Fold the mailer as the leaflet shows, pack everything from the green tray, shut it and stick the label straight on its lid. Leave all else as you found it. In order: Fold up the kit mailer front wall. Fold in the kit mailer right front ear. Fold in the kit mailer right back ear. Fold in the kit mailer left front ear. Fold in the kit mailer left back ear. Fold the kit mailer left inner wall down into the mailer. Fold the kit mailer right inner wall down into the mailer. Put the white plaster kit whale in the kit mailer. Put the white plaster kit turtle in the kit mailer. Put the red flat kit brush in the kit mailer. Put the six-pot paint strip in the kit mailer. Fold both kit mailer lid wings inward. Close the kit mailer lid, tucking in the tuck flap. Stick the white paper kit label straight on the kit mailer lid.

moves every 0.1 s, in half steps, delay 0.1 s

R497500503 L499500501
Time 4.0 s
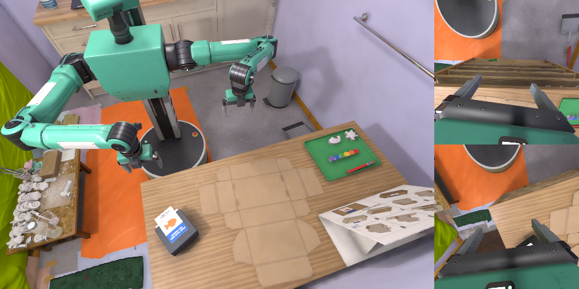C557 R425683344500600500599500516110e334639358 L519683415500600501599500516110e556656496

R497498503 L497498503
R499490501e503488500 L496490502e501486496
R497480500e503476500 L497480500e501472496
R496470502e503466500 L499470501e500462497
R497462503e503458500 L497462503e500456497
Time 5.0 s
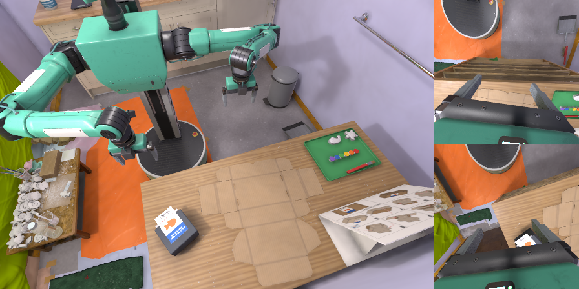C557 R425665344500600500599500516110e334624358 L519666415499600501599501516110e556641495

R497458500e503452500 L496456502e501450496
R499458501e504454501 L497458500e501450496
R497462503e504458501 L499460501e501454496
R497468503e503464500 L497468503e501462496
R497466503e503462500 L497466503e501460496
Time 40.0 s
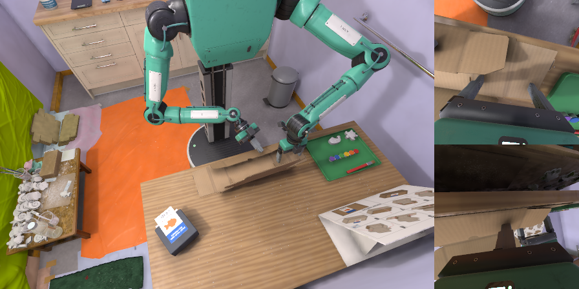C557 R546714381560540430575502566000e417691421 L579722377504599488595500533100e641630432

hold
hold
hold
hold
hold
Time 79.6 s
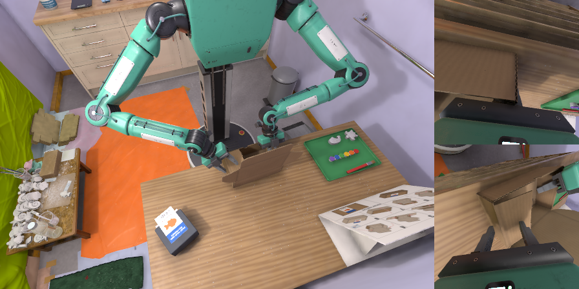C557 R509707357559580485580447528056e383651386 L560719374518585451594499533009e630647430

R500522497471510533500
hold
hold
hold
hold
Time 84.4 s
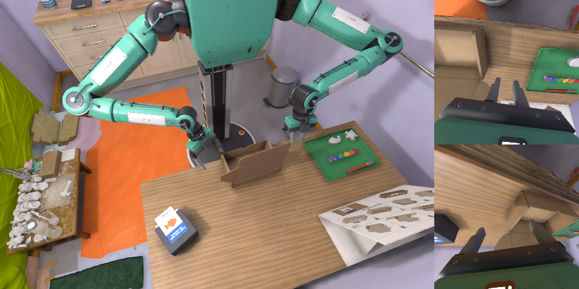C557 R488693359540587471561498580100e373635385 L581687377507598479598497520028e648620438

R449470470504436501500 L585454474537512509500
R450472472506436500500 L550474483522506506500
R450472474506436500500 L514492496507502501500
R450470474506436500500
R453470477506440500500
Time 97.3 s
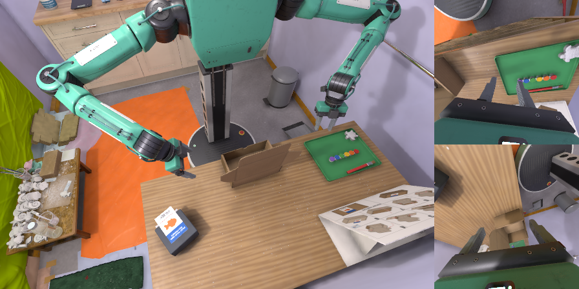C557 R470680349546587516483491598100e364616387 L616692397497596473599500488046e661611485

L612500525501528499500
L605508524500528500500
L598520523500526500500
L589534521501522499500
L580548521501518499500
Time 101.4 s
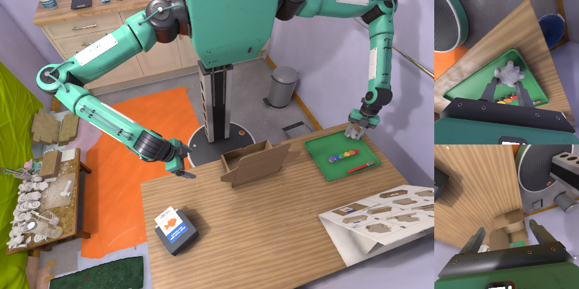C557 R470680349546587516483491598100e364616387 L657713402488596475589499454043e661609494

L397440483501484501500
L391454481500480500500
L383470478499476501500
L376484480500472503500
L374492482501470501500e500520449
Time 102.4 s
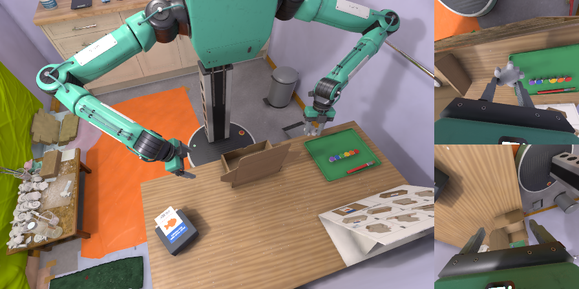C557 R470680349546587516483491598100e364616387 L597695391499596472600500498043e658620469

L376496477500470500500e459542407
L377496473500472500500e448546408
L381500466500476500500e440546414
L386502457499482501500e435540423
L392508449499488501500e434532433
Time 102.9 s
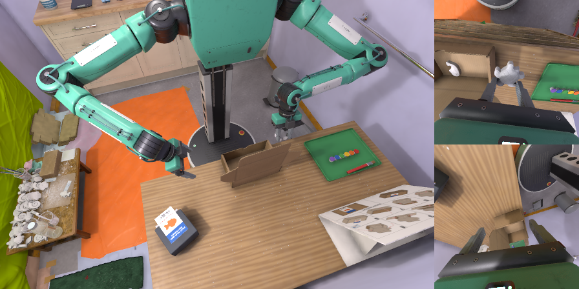C557 R470680349546587516483491598100e364616387 L565694384507596474597499524043e641635436

L406516443500490500500e437526444
L438532437500494500500e459518468
L471550434e483514492
L501564433499500501500e500512508
L516574440e508514518
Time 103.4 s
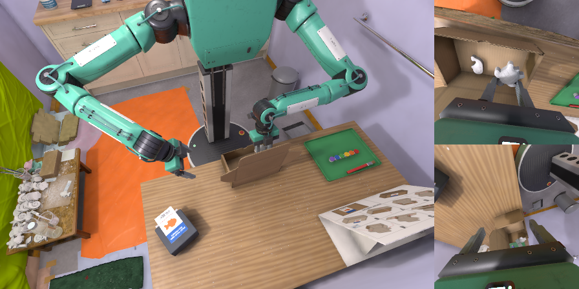C557 R470680349546587516483491598100e364616387 L544701368509596475595499532043e621643417

L518580459e511518523
L509578481
L503556494
L499532501
hold
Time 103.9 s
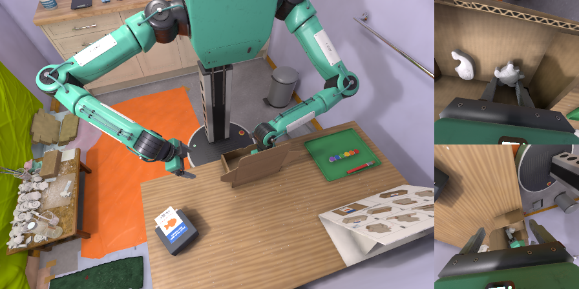C557 R470680349546587516483491598100e364616387 L547720358509596474595500532043e617649418

L499504501
hold
hold
L499504501500500500510
L499504501500500500509
hold
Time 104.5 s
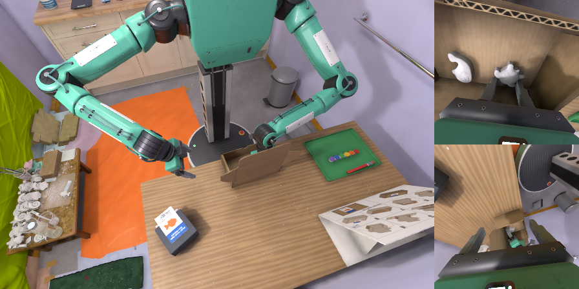C557 R470680349546587516483491598100e364616387 L547721358509596474595500532043e617650419

hold
L497482503
L498450509500498497500
L493426529e539468511
L486418555e546466517
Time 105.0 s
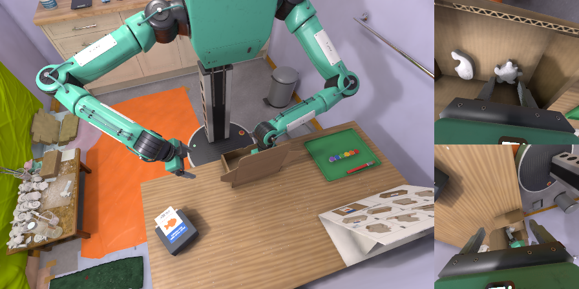C557 R470680349546587516483491598100e364616387 L548716359509596474595500532052e618648418

L494422570e554470530
L514434574e566472543
L544452571e582470565
L573470565503502500500e597464589
L595482550503508500500e606450606
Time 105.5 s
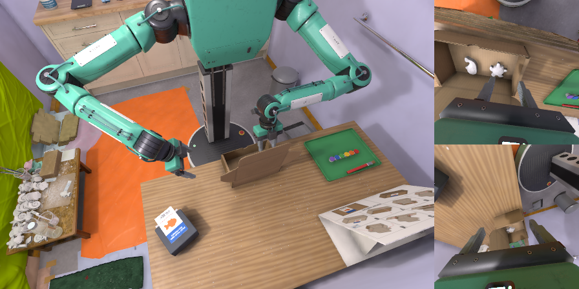C557 R470680349546587516483491598100e364616387 L551697376510596473595499532052e628641423

L605488535504518498500
L611492516507530495500
L612496498510540495500
L615498488510546495500
L615498485510548495500
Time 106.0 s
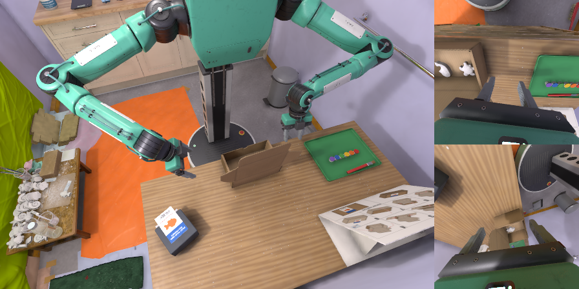C557 R470680349546587516483491598100e364616387 L580693384506597477599497511052e649627446

L617500486510550495500
L617498484510550495500e531450573
L618498485510550495500
L617498484510552495500
L615500485511552494500
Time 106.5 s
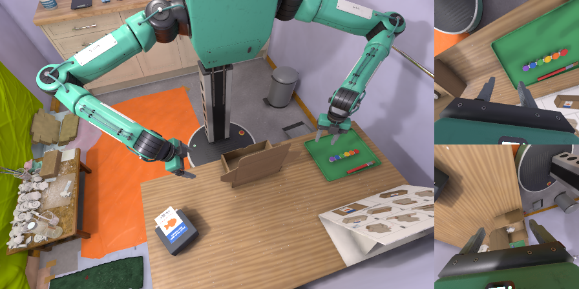C557 R470680349546587516483491598100e364616387 L613693379500599484593494464052e658615463

L615498485509550492500
L614498487508550494500
L614500487510550495500e501492501
L610506485510548495500e498498490
L601518486507542495500e496504480
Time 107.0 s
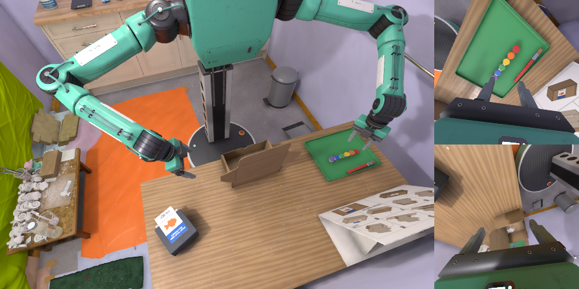C557 R470680349546587516483491598100e364616387 L646693375498600494566496425052e659611466

L593536489507536495500
L587548489507532495500
L565550494504524496500
L532542497503514497500
L510526501
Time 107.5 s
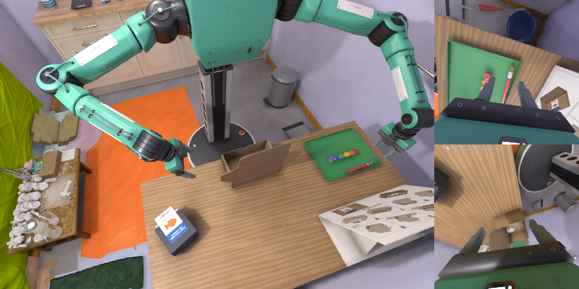C557 R470680349546587516483491598100e363616387 L672702371500600500539500408052e657614458

hold
L496502502
hold
hold
L484520491499504499467
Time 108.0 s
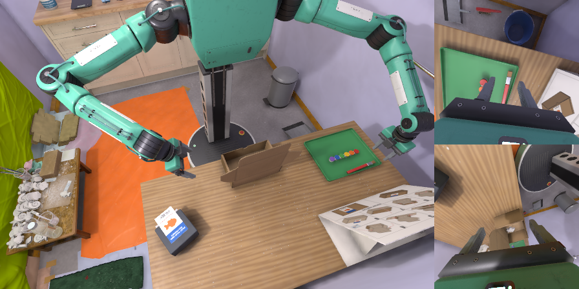C557 R470680349546587516483491598100e363616387 L673706371500600500537500407052e656616456

L476540481499506499500
L478544483500504500500
L485538489500502500500
L491534498
L496528502
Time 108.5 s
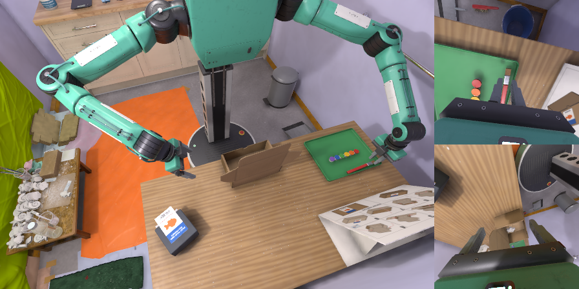C557 R470680349546587516483491598100e363616387 L670715367501600500534500406019e654620452

L495516503
L496504502
hold
hold
L496504502
L496510502
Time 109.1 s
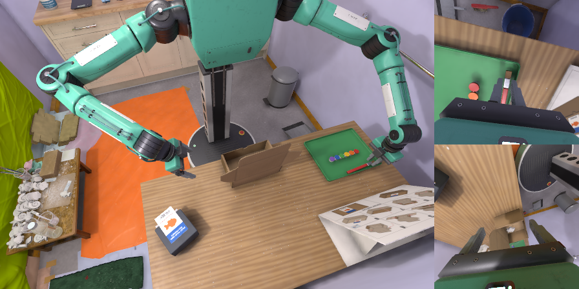C557 R470680349546587516483491598100e363616387 L670719368501600500534500406019e653622451

L495512503
L495510503
L495512503
L495510503501502501500
hold
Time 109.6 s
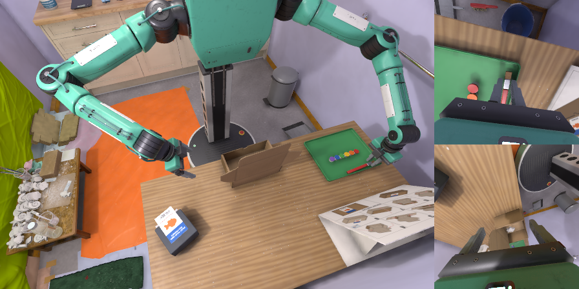C557 R470680349546587516483491598100e364616387 L670720368501600499534499406019e652623450

hold
L495506503
L493502505
L493498505
L493496505
L495500503e494506495
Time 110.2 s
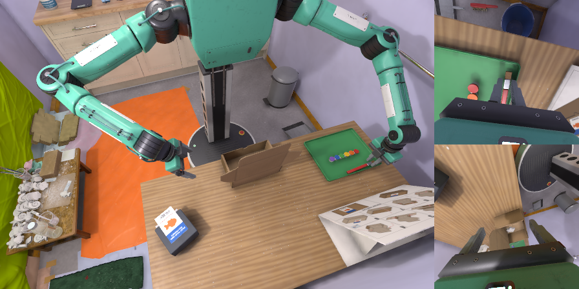C557 R470680349546587516483491598100e364616387 L670720368500600499533499406019e653623451

L495504503e494506489
L496508502
L496510502
L497510503
hold
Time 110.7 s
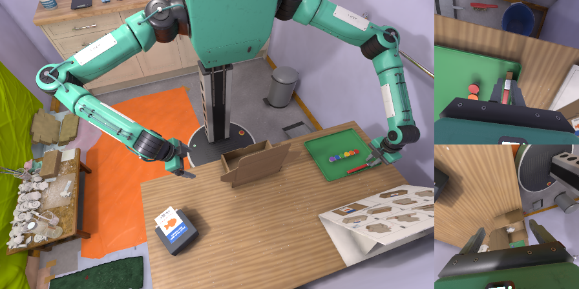C557 R470680349546587516483491598100e364616387 L670720368500600499533499406019e652623450

L496506504
hold
hold
hold
L496506507
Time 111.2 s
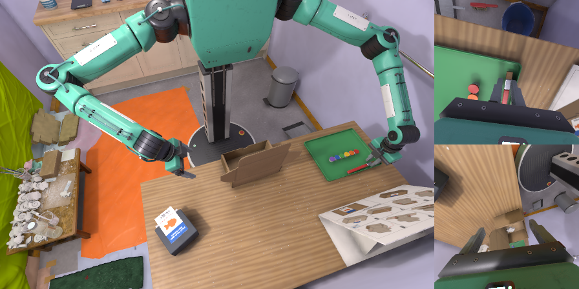C557 R470680349546587516483491598100e364616387 L670720368500600499533499406019e652623450

L495504512
L492504515
L491504516
L494504513
hold
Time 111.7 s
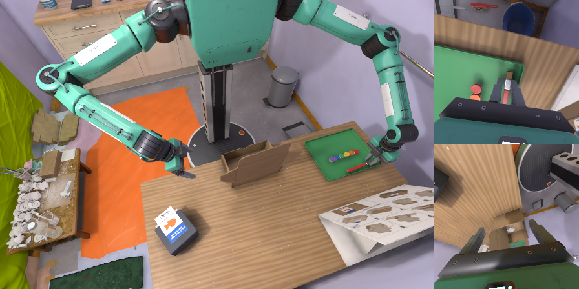C557 R470680349546587516483491598100e364616387 L669720369500600499533499406019e653622452

hold
hold
L495498503503498500500
L496492502501496499500
L496492496500498500500
L496496496
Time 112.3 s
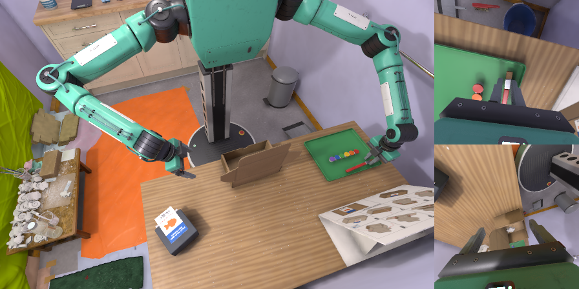C557 R470680349546587516483491598100e364616387 L669720370501600500534500406019e653622452

L496502496
L496508499
L496510502
L497508503
L496504502
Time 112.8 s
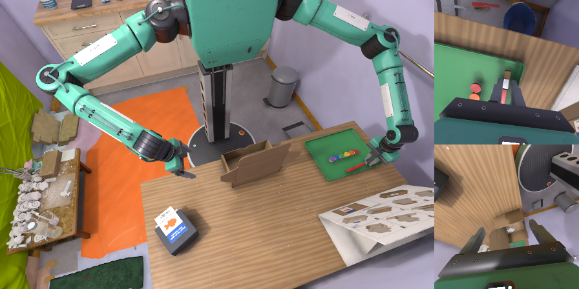C557 R470680349546587516483491598100e363616387 L669721369500600500534500406019e653623451

hold
hold
hold
L497498503500500500494
L497498503501498499500
L497498503501498499494
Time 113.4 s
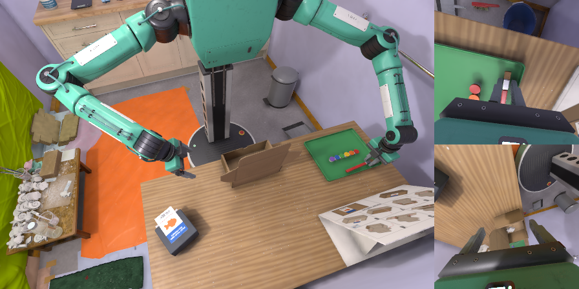C557 R470680349546587516483491598100e363616387 L669721369500600500534500406018e653623451

L496500502500500500495
hold
hold
hold
hold
L489464503
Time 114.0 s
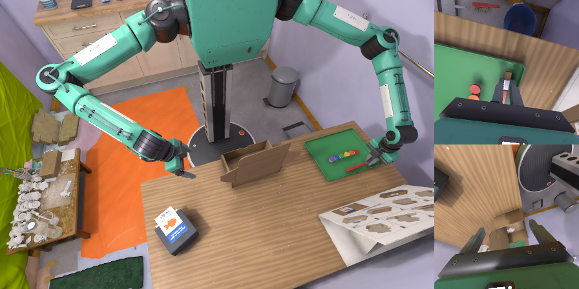C557 R470680349546587516483491598100e363616387 L669721369500600500535500406013e652623451

L478430504
L449420508
L420426514e516470527
L405438517e513474522
L397450516503500503500e508482518
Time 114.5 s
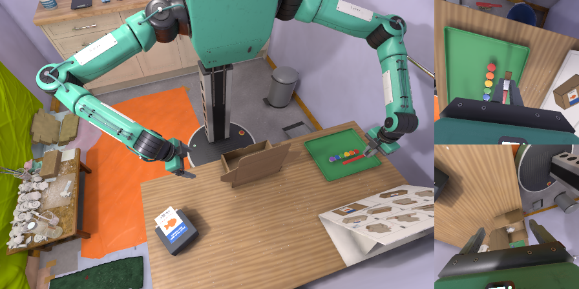C557 R470680349546587516483491598100e363615387 L657704371501600500535499406013e656616457

L390466517
L388478518503502503500
L381488519
L378494520504500501500
L379496521e495506485
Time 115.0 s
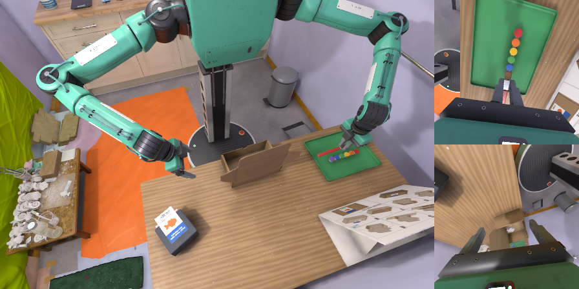C557 R470680349546587516483491598100e364616387 L627696376500600502534501406013e657613457

L381496519501502501500e493504481
L382496518501502501500
L381496519503502503500
L381496519503500503500
L381496519
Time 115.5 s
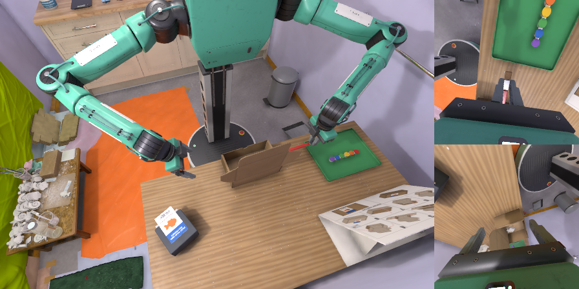C557 R470680349546587516483491598100e364616387 L595695381499600504533504406013e653616446

L382496518501502501500e477512460
L382498515503502500500
L380500508
L381502501503500503500
L383504490
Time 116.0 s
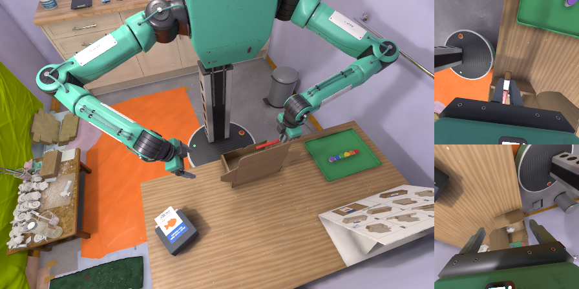C557 R470680349546587516483491598100e364616387 L563694385499600506533506406013e641622428

L389510484
L408528482e454522464
L431548487
L463572494
L487590499
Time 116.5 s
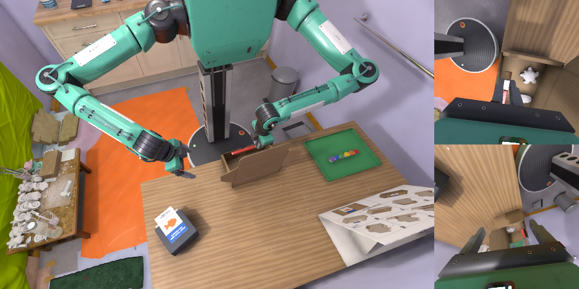C557 R470680349546587516483491598100e364616387 L539702381498600507532507406013e622630411

L500590500
L500578500
L499554501
L497530500
L497514500
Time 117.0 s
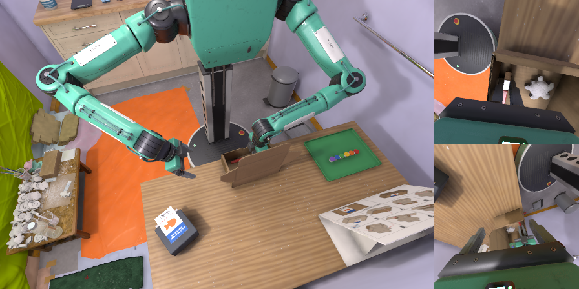C557 R470680349546587516483491598100e364616387 L539721381498600507533507406013e618641414

hold
hold
L497502500
hold
hold
hold
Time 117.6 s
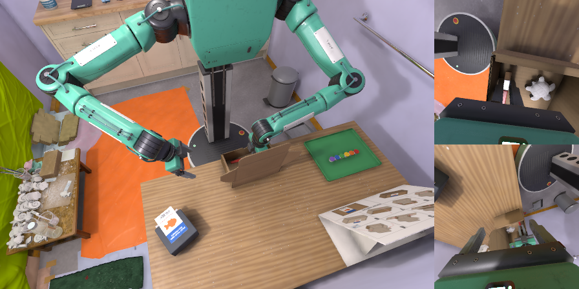C557 R470680349546587516483491598100e364616387 L539721380498600506533507406013e617642414

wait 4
L497500500500500500510
L497500500500500500505
hold
L499482501
L500450503
